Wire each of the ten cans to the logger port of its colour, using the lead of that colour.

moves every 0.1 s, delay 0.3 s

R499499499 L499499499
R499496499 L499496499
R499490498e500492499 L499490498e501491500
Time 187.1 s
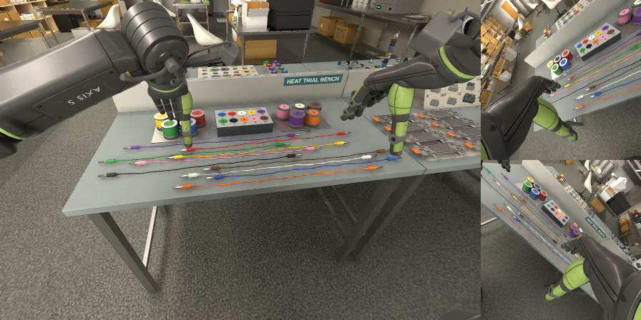C540 R559550332501600499470501595096t515488623i521606624m504606625r487607622l472604602e624545283 L471563353500600500530499404096t515512623i521394624m504394625r487393622l472396602e416534287 E483540

R499482498e500484500 L499482498e501484500
R499475498e499480502 L499475498e502478500
R499477499e499481501 L499477499e502480501
R499480499e500482499 L500480499e501482501
R500480499e501482499 L500481499e501481501
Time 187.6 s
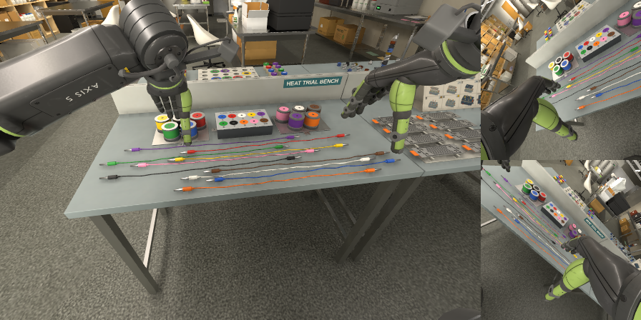C540 R559549332501600499470501595096t515488623i521606624m504606625r487607622l472604602e624544284 L471561353500600499530499405096t515512623i521394624m504394625r487393622l472396602e417533287 E483540

R500479498e501480499 L500479498e500479500
R499478498e501479499 L499478498e500479500
R499481498e501480498 L499482499e500481501
R499488498e502486497 L499489499e500487501
R499496499
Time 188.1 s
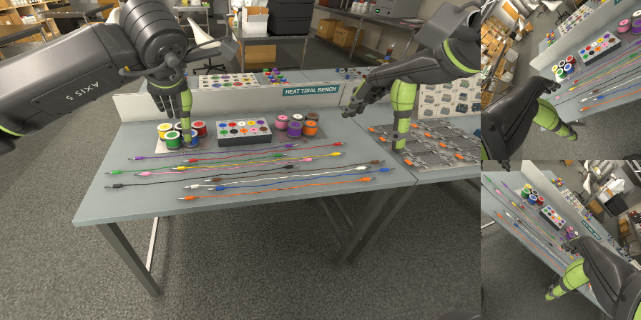C540 R559549332501600499470501595096t515488623i521606624m504606625r487607622l472604602e624544284 L471561353500600499530499404096t515512623i521394624m504394625r487393622l472396602e417534287 E483540

hold
hold
hold
L499498498
B502499499
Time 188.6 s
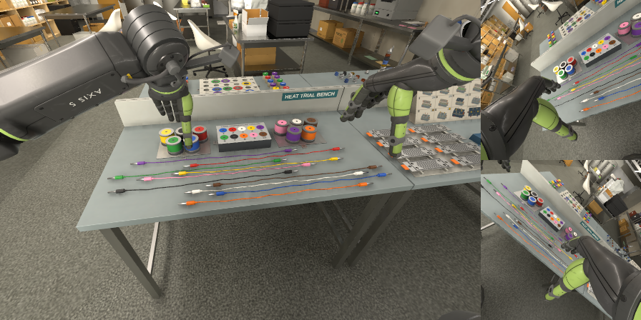C540 R559551332501600499470501595096t515488623i521606624m504606625r487607622l472604602e624545283 L471563353500600499530499405096t515512623i521394624m504394625r487393622l472396602e416535287 E483540

B508495498
B518489495
B527483492
B535479489
B542474488
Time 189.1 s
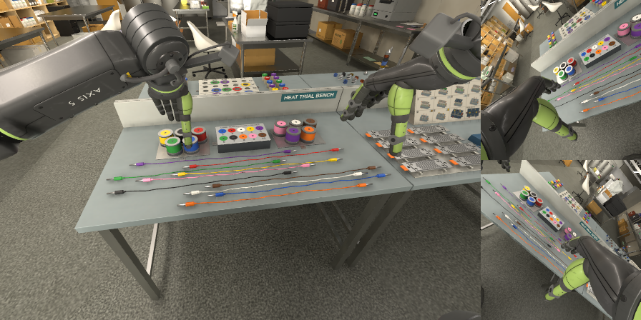C540 R559550332501600500470500595096t515488623i521606624m504606625r487607622l472604602e625545285 L471562354500600500530500405096t515512623i521394624m504394625r487393622l472396602e417535289 E483540

B548471486
B552468485
B554467484
B555466484
B554466484
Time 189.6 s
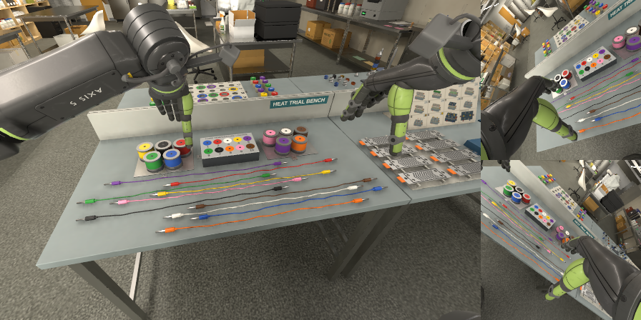C540 R559551332501600499470501595096t515488623i521606624m504606625r487607622l472604602e624545283 L471563353500600499530499404096t515512623i521394624m504394625r487393622l472396602e417535288 E483540

B552467484
B549470485
B544474487
B537478490
B529483492
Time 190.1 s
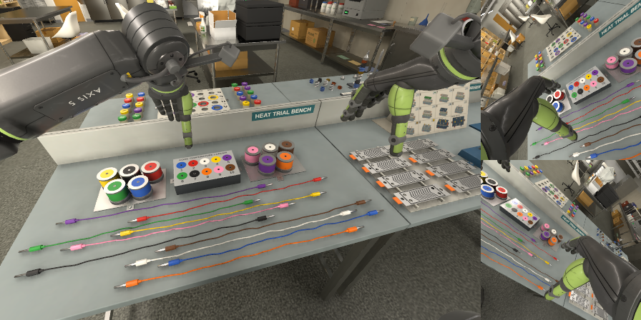C540 R559551331501600499470501595096t515488623i521606624m504606625r487607622l472604602e623545280 L471563353500600499530499405096t515512623i521394624m504394625r487393622l472396602e415535283 E483540

B520488494
B511493496
hold
hold
hold
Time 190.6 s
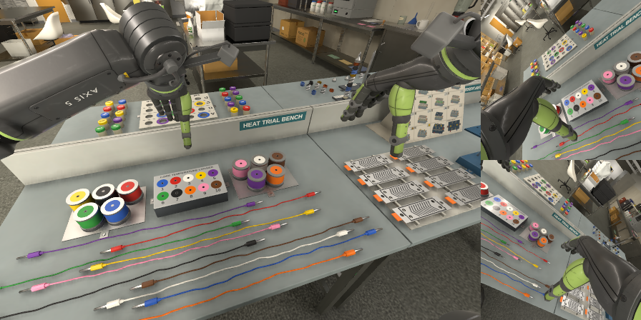C540 R559551331501600499470501595096t515488623i521606624m504606625r487607622l472604602e624545281 L470563352500600499530499405096t515512623i521394624m504394625r487393622l472396602e415534284 E483540

hold
hold
hold
hold
hold
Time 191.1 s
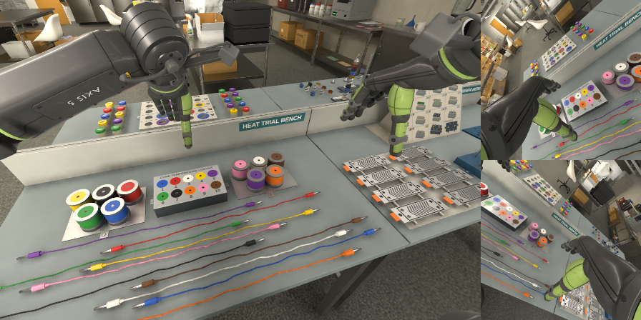C540 R559551332501600499470501595096t515488623i521606624m504606625r487607622l472604602e624545284 L471563353500600500530499404096t515512623i521394624m504394625r487393622l472396602e416535288 E483540

hold
hold
E507504
E527515
E552529
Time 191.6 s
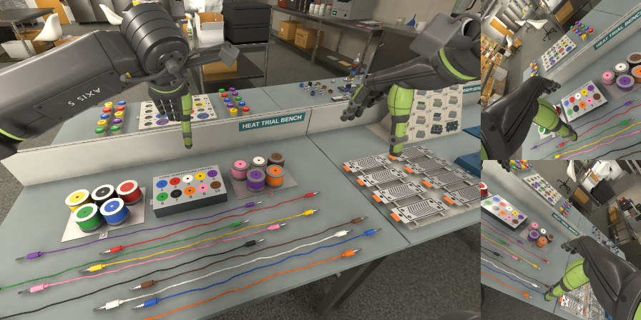C540 R559551332501600499470501595096t515488623i521606624m504606625r487607622l472604602e624545283 L471563353500600499530499405096t515512623i521394624m504394625r487393622l472396602e416535287 E483540

E566537
E559533
hold
hold
hold
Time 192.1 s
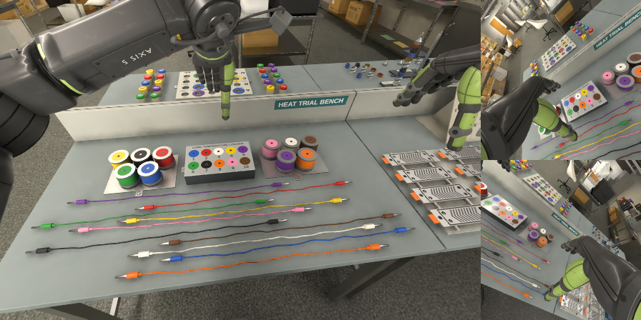C548 R582548317500600499494501600096t515488623i521606624m504606625r487607622l472604602e633542254 L501560359500600499506499400096t515512623i521394624m504394625r487393622l472396602e433532308 E497548

hold
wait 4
Li498500500m500512501r500507501l500501500
Li496500500m500543488r500533498l502518507
Li495500500m501558464r502561474l505549500
Lm502542455r502553453l507562474
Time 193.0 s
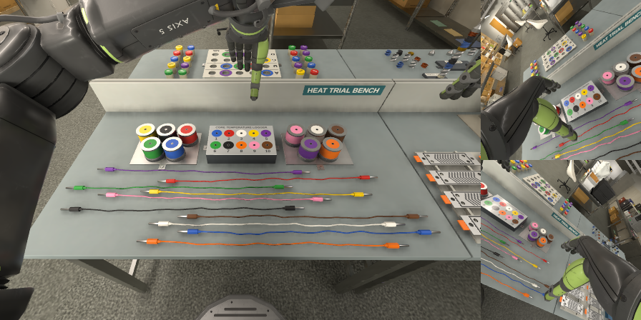C550 R587547313500600499499501600096t515488623i521606624m504606625r487607622l472604602e635542247 L509560359500600499500499400096t515512623i521394624m504394625r487393622l472396602e437531312 E500550

Li498500500m502518467r504528453l505541454
Lm501504486r502506474l503514463
Lm500502493r500501492
Lm500500495r500500495l501499493
Rm500499500 Lm500500497
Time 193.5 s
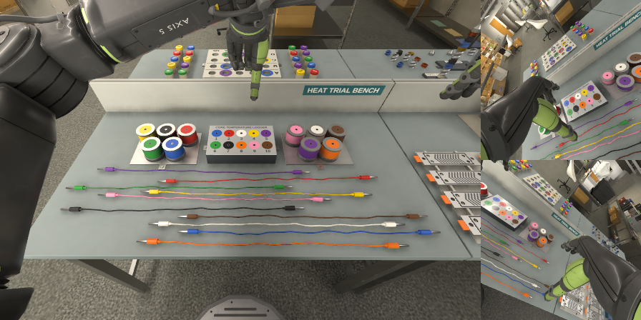C550 R587547313500600499499501600096t515488623i521606624m504606625r487607622l472604602e635542247 L509560359500600499500499400072t515512623i516395624m506456580r490460574l478462571e437531312 E500550

Ri498500500m500488501r500494501l500499500 Lr500500498l500500498
Ri496500500m500457488r500467498l502482507 Lr500500499l500500499
Ri495500500m502443464r502439474l505451500
Rm502458455r502446453l507438474
Ri498500500m502482467r504472453l505458452
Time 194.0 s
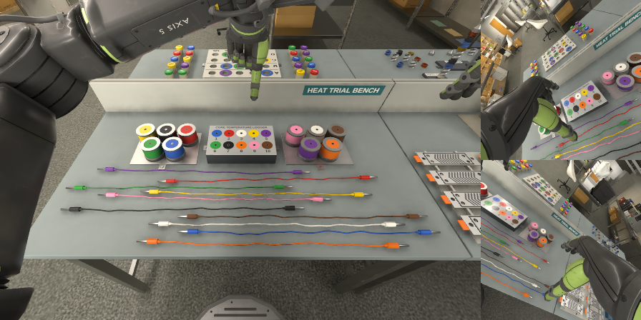C550 R587547313500600499499501600096t515488623i520606624m504597626r487602622l472603603e635542247 L509560359500600499500499400072t515512623i515394624m506456574r490460567l479461560e437531312 E500550

Rl503486463
Rm500498493l500502483
Rl500501496
Rm500500497r500500498l500501497 L499499499
Rr500501496l501500498 L501501498500500499500
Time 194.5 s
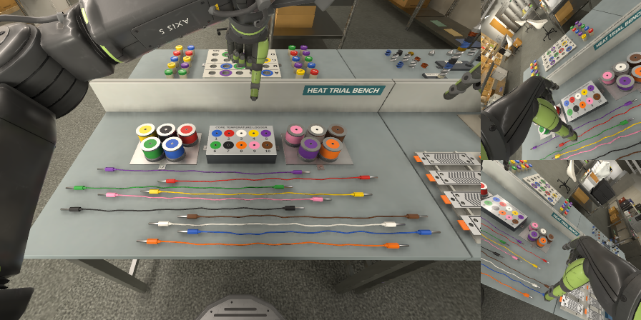C550 R587547313500600499499501600071t515488623i515605624m506544578r490540570l478538564e635542247 L509560359500600499500499400072t515512623i515394624m506456574r490460566l479461560e437531312 E500550

L505503498499501496500
L510505497498502493500
L514507496497502491500
L518509494496503488500e500511502
L522510493494503484500e498513502
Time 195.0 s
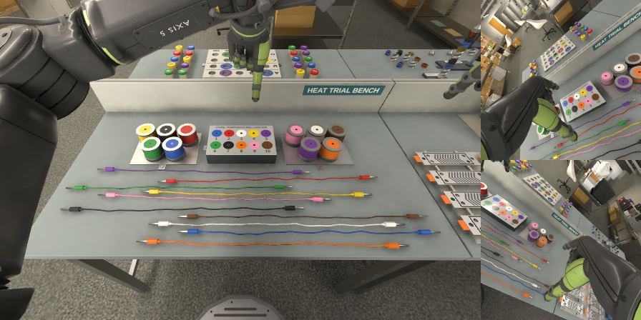C550 R587547313500600499499501600072t515488623i515606624m506543574r490540566l479539560e635542247 L511561359504600498499498400072t515512623i515394624m506456574r490460566l479461560e437533313 E500550

L525510491493503481500e497516502
L529508489492503479500e498520502
L531507486490503476500e498524502
L533504485488502473500e497528501
L533499484487501471500e497528500
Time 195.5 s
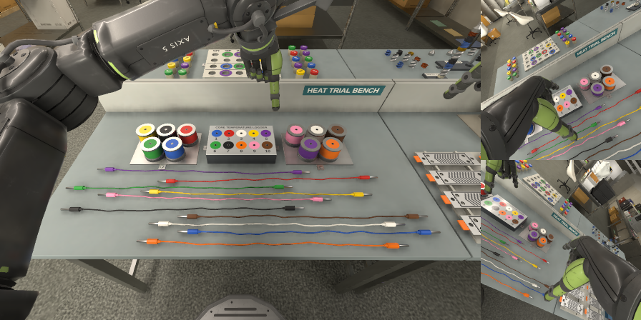C550 R587547313500600499499501600072t515488623i515606624m506543574r490540566l479539560e635541247 L524566355531594487492489401072t515512623i515394624m506456574r490460566l479461560e437541314 E500550

L532493483485500469500e498531499
L529486484482499466500e498531498
L524482486480498464500e496533496
L518475488479497463500e498533495
L512468492477496462500e499534493
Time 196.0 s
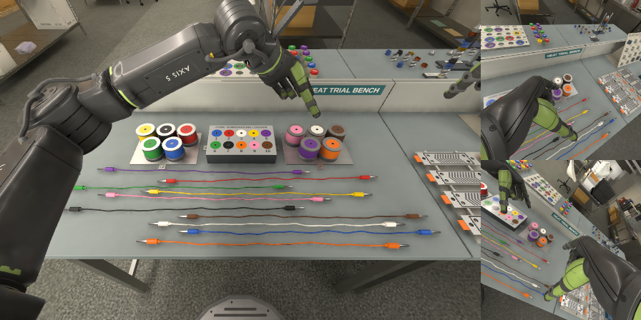C550 R587547313500600499499501600072t515488623i515606624m506543574r490540566l479539560e635542247 L544564346573560466480472406072t515512623i515394624m506456574r490460566l479461560e435557314 E500550

L504464496476496461500e500534492
L495461501475495460500e500532491
L486460506473495459500e500532489
L476460510473496458500e502531488
L467465515473496458500e502530487
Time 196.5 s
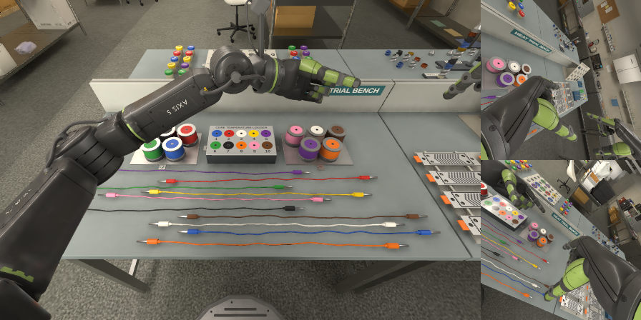C550 R587548313500600499499501600072t515488623i515606624m506543574r490540566l479539560e635542247 L552546342591482463459456420072t515512623i515394624m506456574r490460566l479461560e434574310 E500550

L458470519472496458500e503528486
L451478522472495458500e504528485
L444487523473495457500e504527484
L439498524474495457500e504525484
L436510523475494457500e504524484
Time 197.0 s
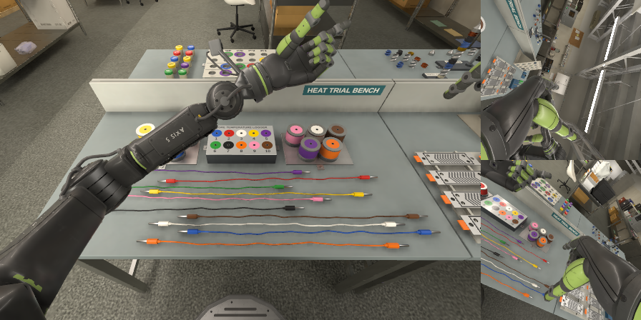C550 R587547313500600499499501600072t515488623i515606624m506543574r490540566l479539560e635541247 L534525353549413499431462438072t515512623i515394624m506456574r490460566l479461560e434589303 E500550

L435521522476493458500e505523483
L435532519477492459500e505522482
L437540513478491460500e504520482
L440547508479490462500e504519483
L445552502481489463500e505518483
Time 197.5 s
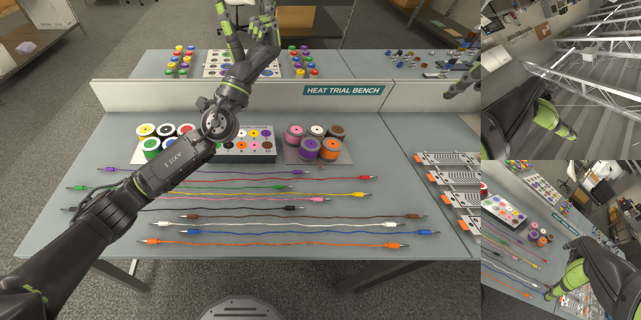C550 R587548313500600499499501600072t515488623i515606624m506543574r490540566l479539560e635542247 L497530368473415545420494441072t515512623i515394624m506456574r490460566l479461560e435602294 E500550

L451556497482488465500e505516483
L457557491483487467500e504513484
L462557487483487468500e504512486
L468555483484487470500e504511487
L474552480485487473500e504509488
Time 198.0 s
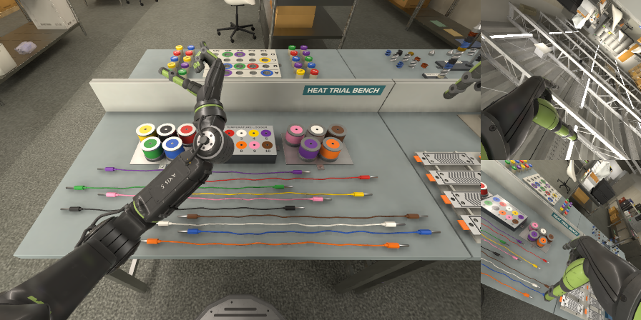C550 R587547313500600499499501600072t515488623i515606624m506543574r490540566l479539560e635541247 L466561371422473556439520423072t515512623i515394624m506456574r490460566l479461560e436611284 E500550

L480547478486487476500e503507489
L484542478488488478500e503506491
L488536478489489481500e503506492
L491532478490490484500e502505493
L494526480491491486500e502504494
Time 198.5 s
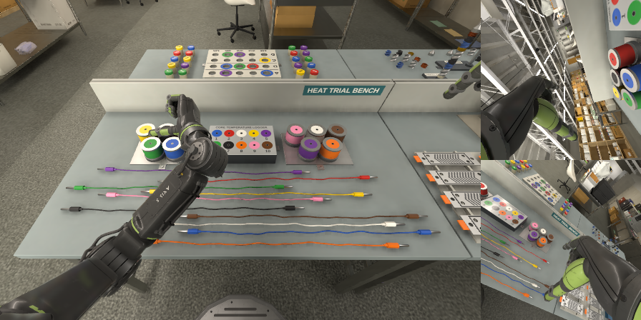C550 R587548313500600499499501600072t515488623i515606624m506543574r490540566l479539560e635542247 L451592360411531535470519407072t515512623i515394624m506456574r490460566l479461560e436616277 E500550

L495521483492492489500e502503495
L497515486494494492500e502502497
L498510489496496494500e501501498
L498506493497497496500e501501499
L498502496
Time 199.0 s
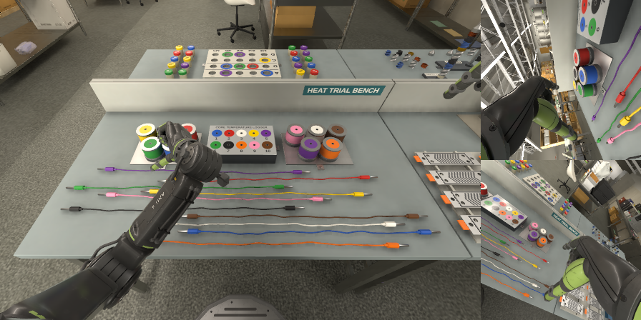C550 R587547313500600499499501600072t515488623i515606624m506543574r490540566l479539560e635542247 L448608349419557513490508401072t515512623i515394624m506456574r490460566l479461560e437618274 E500550

hold
hold
hold
hold
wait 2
L498499499
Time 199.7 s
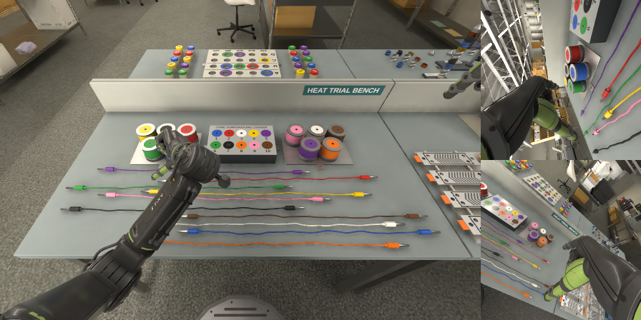C550 R587547313500600499499501600072t515488623i515606624m506543574r490540566l479539560e635542247 L447611346421561508494505400072t515512623i515394624m506456574r490460566l479461560e437619273 E500550

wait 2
R499501500500500499500t500501500i500499500 Lt500499500i500501500
R500513505500500496500t500512501i500489501 L499503499t500488502i500511502
R502526511501500492500t500512501i500487501 L500507500t500488501i500513501
R503537515501499489500t500514501i500485501 L500510501t500486501i500515501
R504543518501499487500t500513500i500486500 L500511501t500489500i500512500
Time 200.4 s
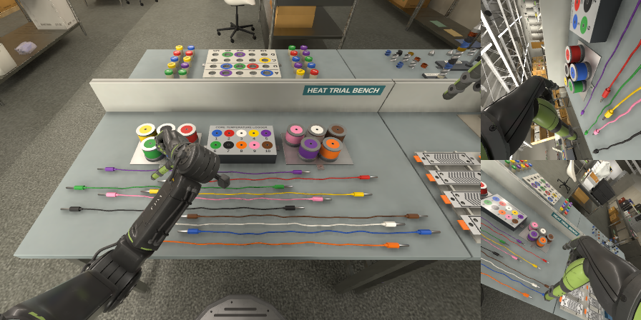C550 R587550314503600499499501600065t515492624i515601625m506543574r490540566l479539560e635542247 L447611346421561508494505400066t515509624i515399625m506456574r490460566l479461560e437619273 E500550

R504545519502500486500t500513500i500487500 L499512501t500489500i500512500
R504545519502500486500t500513500i500488500 L499513501t500488500i500511500
R504545518502499486500t500511500i500488500 L499512501500500499500t500489500i500512500
R504546518502499485500t500510500i500490500 L499512500t500490500i500511500
R504546519502499485500t500509500i500495500 L499512501t500491500i500505500
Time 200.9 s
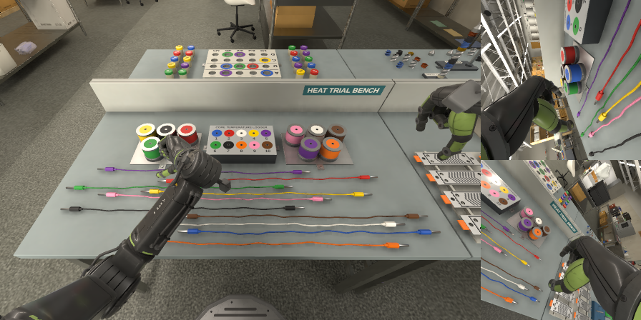C550 R591573324526597501498499600032t515513624i515578625m506543574r490540566l479539560e635545250 L447618347421561508494505400035t515489625i515420625m506456574r490460566l479461560e437620270 E500550

R504546519502499486500t500499500e493506522 L500512501t500501500i500502500
R505546519502500486500t501506498i501491498m500500499r500500499l500500498e494506525 L500512501500501500500t500495499i500508499m500500499r500499499l500500499
R505546519502500486500t500503499i500497499m500501500r501500500l500500499 L500513501t500496500i500502500m500500501r500499500l500501500
R505546519502499486500t501511498i501492498m500500498r500500498l500500498 L499512500t500491498i500507498m500500499r500500499l500500499
R505546519502499486500t500500501i499504501m500500501r500500501l500500501 L499512500t500498500i500498500m500500501r500500501l500500501
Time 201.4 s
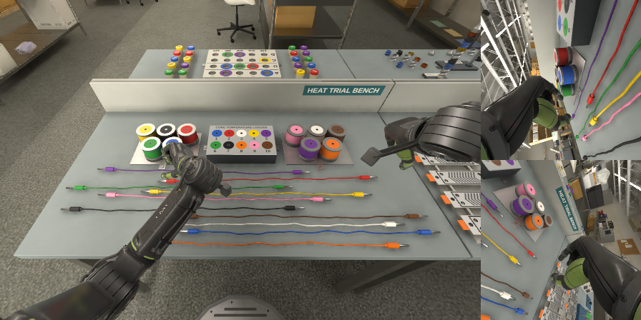C550 R595599335550586504496497600017t515523624i516568625m506543574r490540566l479539559e632549261 L448625348422562508494505400020t515479625i516431625m506457574r490460566l479461559e436621268 E500550

R505546519501499486500t500503500i500497500m501500500r499500500l501500500 L499512501
R505545519501499486500t499496501i499505501m500500501r500500501l500500501 L500512501t500502501
R505542518502500487500e480520528 L500512501i499499500
R505538517502500489500e480520524 L500512501
R504529515501499492500e483517518 L499511500
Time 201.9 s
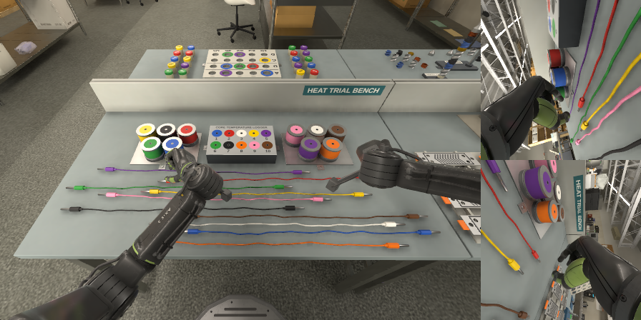C550 R598622344569573507494497600010t516529624i516564625m507543574r490540566l479539559e626557274 L448631349422562508494505400014t515474624i516432625m506457575r490460566l479461560e436622266 E500550

R503520511501499495500e488511512 L499509499
R502509506 L499504499
L500501499
R499499499500500500500
R499498499
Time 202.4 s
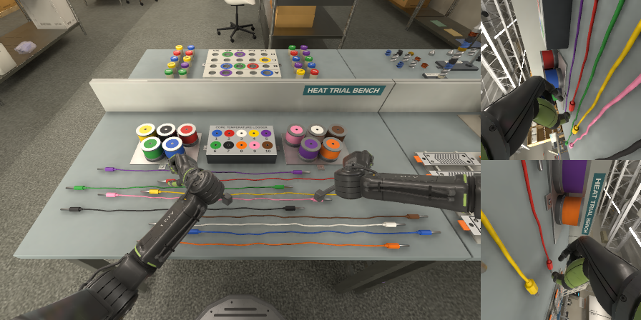C550 R601638352579561509493495600015t515526624i516568625m506543574r490540566l478539559e617566285 L448638349422562508493505400015t515474625i515432625m506457575r490460567l479461560e436623264 E500550

R499499499t500505500i500497500 L499500500t500494500i500504501
R499504499500499501500 L498505499500501500500
R499510498501498501500i500497500 L498510499500502500500t500494500i500505500
R500510498501498501500t500504500i500497500 L498511498t500495500i501507500e492499499
R499507499i500497500 L498508499t500495500i501507500e491497502
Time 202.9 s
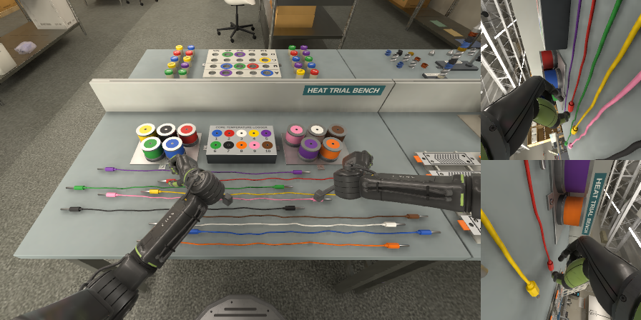C550 R601639353579561509492495600010t515529624i516566625m506543574r490540566l478539559e616567285 L448639349422562509493505400010t515470625i515435626m506457575r490460567l479461560e436623264 E500550

R499503500t500503500i500496500 L499504500t500495500i501507500e492497504
R499501499t500503500i500496500 L499502499500501499500t500498499i500504499e494498504
Rt501504500i500496500 Lt502490497i501511496m500500498r500500498l500500498e496499502
Rt502504500i500496500 Lt503483494i503518493m500500497r500500497l501500497
Rt502501500i500499500 Lt504478491i504522490m500500497
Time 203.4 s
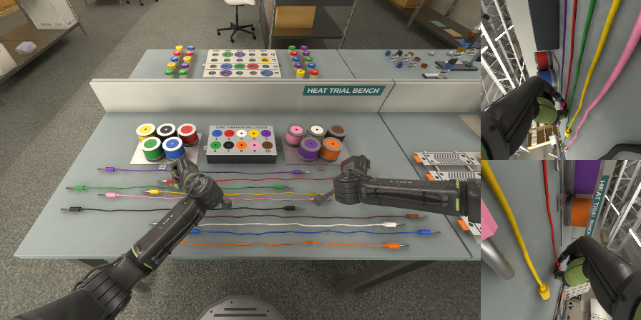C550 R601643353578562511490494599005t514533624i516562625m506543574r490540566l478539559e616568285 L448643349422562510491505401003t514466625i516441627m506457575r490460567l479461560e433622264 E500550

Rt502508497i501492497m500500499r500500499l500500499 Lm500500497r500500497l501499497
Rt503516494i502485494m500500497r500500497l501500497 L500501499500500500500t504478492i503522491m500500497r500500497
Rt504518494i503484494 Lm500500497r500500497l500500498
Rt503511497i502491497m500500497r500500497l501501497 Lt506479492i500522490m500500497r500500497l500500498
Rt502509497i501492497m500500497r500500497
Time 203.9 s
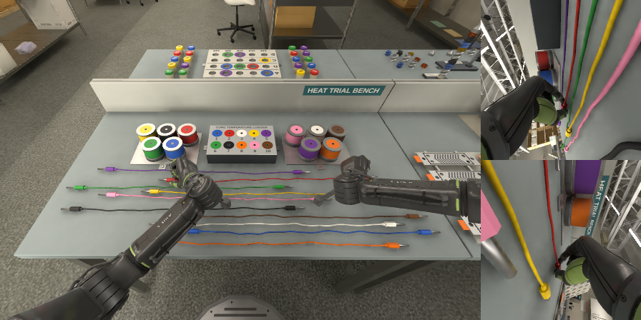C550 R601643353578562511490495599001t513535624i516559625m506543573r490540565l479539558e616569285 L447642350422561511491506401000t513464624i520442626m506456570r490460562l479460556e432622265 E500550

Rt502512496i501489496m500500497r500500497l500500498 Lt507479492m500500497r500500497l500499498
Rm500500497r500500497l500500498 L500500499
Rt502509498i501492498m500500497r500500497l500500498 L500497499t508479492m500500497r500499498l500499498
Rt503511497i502490497m500500497l500501498 L500496503
Rt503513496i502488496m500500497r500501498l500501498 L501497508t508482494i499518493m500499498r499499499
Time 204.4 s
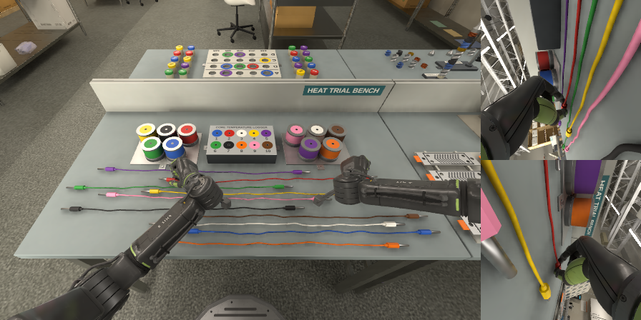C550 R601643353578562511490494599001t513536624i516559625m506544568r490540560l479540554e616569285 L448642350422561511491506401000t513464624i520443626m506456566r491460558l479459553e432622265 E500550

Rt503516495i502486495m500500497 L501500509t507489497i498512496r499499499l500499499
Rt504518493i503484493m500501498l500501499 L500503505t506489497i499511496m500499499
Rt504520492i503482492r499501499 L499503502t502489497i501510497r500499499
Rm500501499 L499502500t501487496i501511496r500498499
Rt503515495i503485495r499501499 Lt503484494i502513495
